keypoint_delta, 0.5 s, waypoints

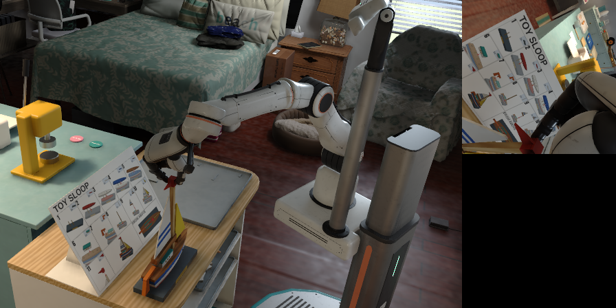R -104 731 1165, 19 89 41, -96 8 27, 6, tips 22 46 176, 22 83 178, 10 63 89, -15 61 79, -32 59 72. Base. Camera 1070, 4 48 88, 100 -9 0

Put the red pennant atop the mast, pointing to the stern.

R500501502493501502504500498t502509498i501492497m500500500r500500500l501500500 B500500500
